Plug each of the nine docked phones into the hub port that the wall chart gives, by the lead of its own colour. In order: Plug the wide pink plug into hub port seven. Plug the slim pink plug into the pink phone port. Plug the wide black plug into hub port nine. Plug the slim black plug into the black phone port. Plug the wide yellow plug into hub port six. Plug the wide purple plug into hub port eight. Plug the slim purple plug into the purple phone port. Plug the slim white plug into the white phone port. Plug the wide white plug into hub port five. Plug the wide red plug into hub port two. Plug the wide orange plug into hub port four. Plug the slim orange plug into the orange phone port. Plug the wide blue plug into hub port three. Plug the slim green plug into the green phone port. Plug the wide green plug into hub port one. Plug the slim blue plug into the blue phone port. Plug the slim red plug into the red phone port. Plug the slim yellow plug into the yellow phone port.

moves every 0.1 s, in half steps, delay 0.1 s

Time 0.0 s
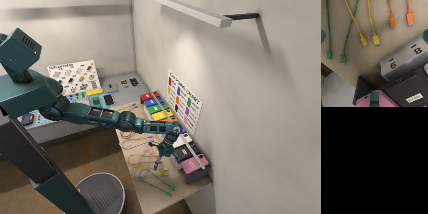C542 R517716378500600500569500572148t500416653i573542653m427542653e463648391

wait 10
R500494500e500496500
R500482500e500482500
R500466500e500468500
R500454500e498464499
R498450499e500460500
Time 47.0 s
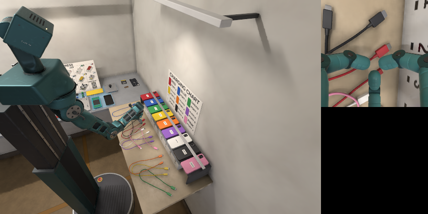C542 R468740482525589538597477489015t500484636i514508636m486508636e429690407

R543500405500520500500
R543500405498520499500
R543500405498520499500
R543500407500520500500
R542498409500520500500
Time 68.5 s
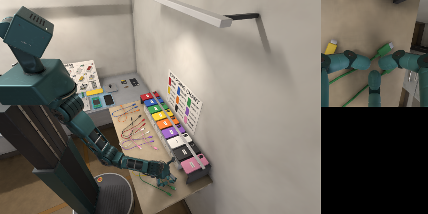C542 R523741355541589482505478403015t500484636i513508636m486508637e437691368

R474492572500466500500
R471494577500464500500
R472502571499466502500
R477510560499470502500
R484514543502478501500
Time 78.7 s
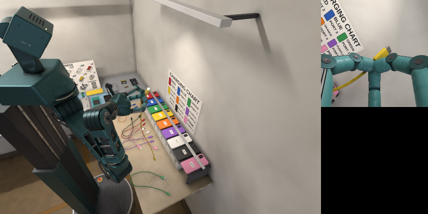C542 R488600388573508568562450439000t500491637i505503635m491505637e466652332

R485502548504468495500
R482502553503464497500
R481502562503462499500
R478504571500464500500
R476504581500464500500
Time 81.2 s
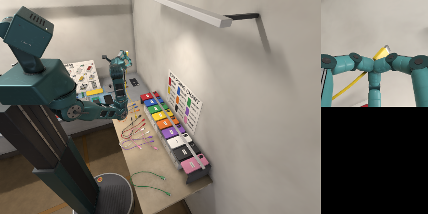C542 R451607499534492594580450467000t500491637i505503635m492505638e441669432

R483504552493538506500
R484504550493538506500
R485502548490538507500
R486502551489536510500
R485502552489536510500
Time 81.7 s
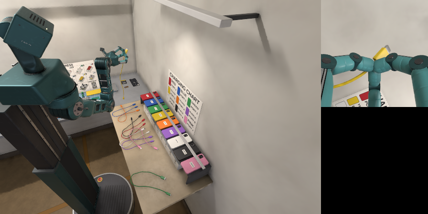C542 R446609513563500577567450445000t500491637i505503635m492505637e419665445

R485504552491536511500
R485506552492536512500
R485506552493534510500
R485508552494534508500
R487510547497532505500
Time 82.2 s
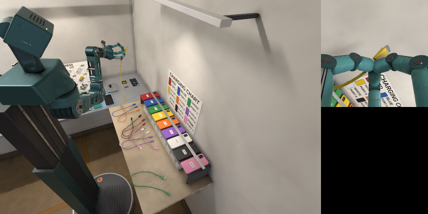C542 R442611527584513553552450431000t500491637i505503635m492505637e404653454

R488512541501528503500
R490512537502518501500
R491508533502510501500
R494506528500506500500
R496504522t500515489i484491485m519489482
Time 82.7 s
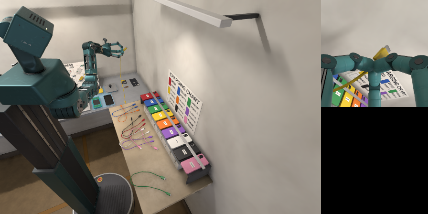C542 R438615539593516533537450421000t500491637i505503635m492505637e396642458

R496504518t500512491i487493489m516491486
R496502514
hold
hold
hold
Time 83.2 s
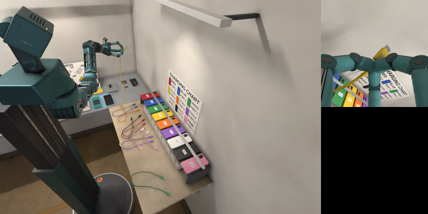C542 R437616543593516532536450421000t500491637i505503636m492505638e396640459

hold
R500500500
hold
R499506493500496504500
R497514483498494508500
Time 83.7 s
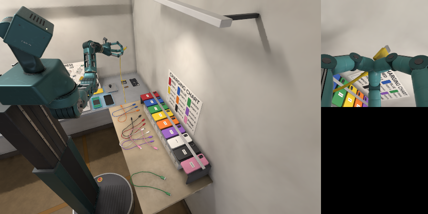C542 R437616543593516533536450421000t500491637i505503636m492505638e396640459

R495530467494492513500
R494544451492490516500
R493558439493492515500t500513490i486492488m517490485
R490566431496494509500t500514489i485491486m519489483
R487572428497498505500t500516487i483490483m520488480
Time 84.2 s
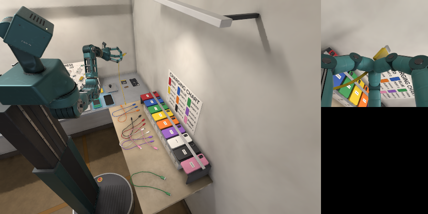C542 R436625533588527539548452426000t500491637i505503636m492505638e398651454

R487574428i482490482m521488479
R490576430
R497580430
R508584435
R520586443498502504500
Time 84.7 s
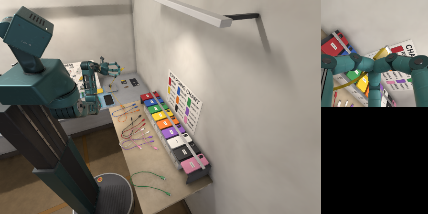C542 R433646514587530540550452428000t500491637i505503636m492505638e397673438

R531586452496502509500t500514489i485491486m518490483
R538586460492500514500t500512491i487493489m516491486
R543584469488500521500
R543580473487502529500
R536576479485502533500
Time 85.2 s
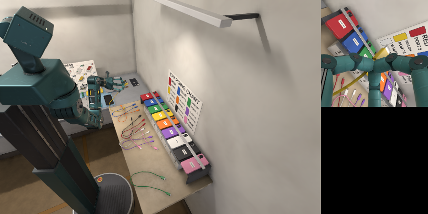C542 R441669501583541538555454430000t500491637i505503636m492505638e404686422

R529574485485500533500
R520578494485500533500
R513582501485500533500
R502586510485500533500t500513490i486492487m517490485
R496588518485500533500t500515488i484491485m519489482
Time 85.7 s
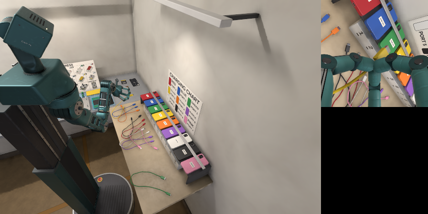C542 R447692498567568530567463435000t500491637i505503636m492505638e412688419

R494590523486498531500t500516487i483490483m520488480
R497594525487498529500i482490482m521488479
R503596521489496524500
R512596517493492515500
R524594511498486508500
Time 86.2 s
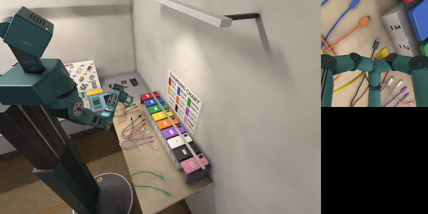C542 R446717503545587520576474440000t500491637i505503636m492505638e417686421

R534590507501480503500
R535584505503480499500
R531576503503484499500
R519562502501488498500
R508548502502492496500
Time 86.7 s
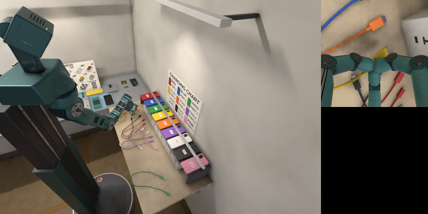C542 R454742505539589525584476452000t500491637i505503636m492505638e422685421

R500534500503496497500
R499522497503498499500t500514489i485491486m518490483
R501512498t500512491i487492489m516491486
Rt500513490i486492488m517490485
Rt500515488i484491485m519489482
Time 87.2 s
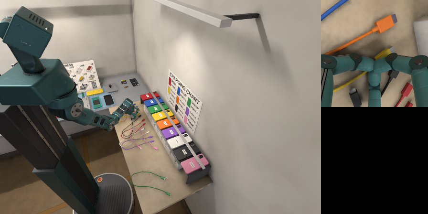C542 R455749506540587528586475455000t500491637i505503636m492505638e423684421

Rt500516487i483490483m520488480
Rt500517486i482490482m521488479
hold
hold
R502500501
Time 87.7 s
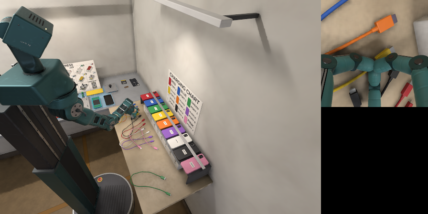C542 R455749506540587528586475455000t500491637i505503636m492505638e423684421

hold
hold
R500502500
hold
R500500500
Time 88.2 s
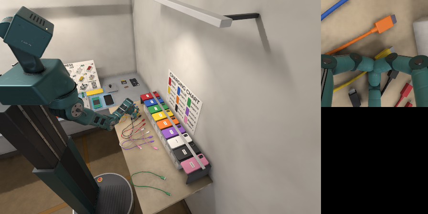C542 R455749506540587528586476455000t500491637i505503636m492505638e423684421

hold
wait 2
Rt500516487
Rt500511490i488493488m515491485
R500500500t500501496i499499496m504498494
Rt500494499i507504500m495503498
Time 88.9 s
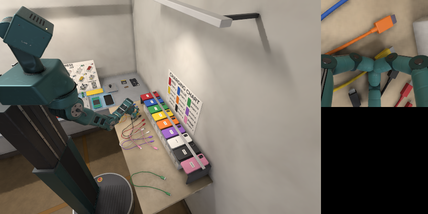C542 R455749506540587528586476455000t500491637i505503636m492505638e423684421

Rt500493499i508505501m494504499
Rt500493501
hold
Rt500499501
R500498500m499501501
R494492495t500501500
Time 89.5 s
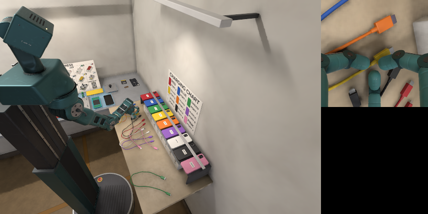C542 R455749506540587528586476455015t500483636i513508636m486508636e423684421

R491484487
R499468469500506500500
R510458450500512500500m501500500
R524466428500516500500
R535482408500520500500
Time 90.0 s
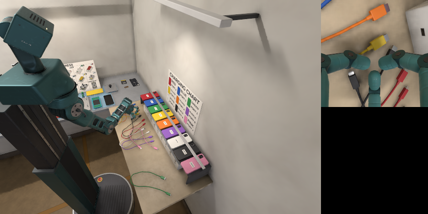C542 R455743500541587526584476451015t500484636i513508636m486508637e421688415

R541494400500522500500
R542498398498522499500
R541500400498524499500
R541500400499524502500
R542500403499522502500
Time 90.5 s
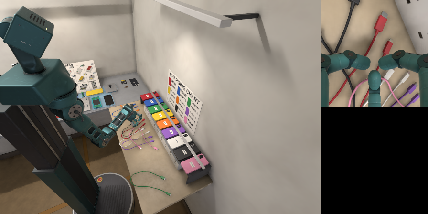C542 R465740473545588518573476436015t500484636i513508636m486508637e417695396

R542500403498522499500
R543500401498522499500
R541498402498522499500
R540498404498524499500
R541500402498524499500
